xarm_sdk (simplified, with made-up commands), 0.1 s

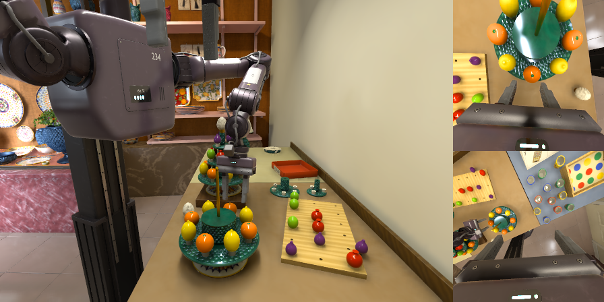R 393 -207 1352, 0 0 -100, 0 -100 0, 110. L 330 99 989, 1 -20 -98, -100 -3 -1, 49. Base. Camera 562 -474 1290, -39 89 -25, 92 40 -2
right.set_servo_cartesian([393.5, -206.6, 1351.6, -179.9, 0.1, 0.0])
right.set_gripper_position(850)
left.set_servo_cartesian([329.8, 99.5, 989.4, -179.7, -11.3, -88.5])
left.set_gripper_position(380)
base.move(0.0, 0.0, 0.0)

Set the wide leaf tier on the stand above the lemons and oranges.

right.set_servo_cartesian([393.3, -205.2, 1352.0, -180.0, 0.1, 0.0])
left.set_servo_cartesian([342.4, 149.3, 992.7, -179.9, -10.3, -89.4])
base.move(-0.1, -0.1, 0.0)
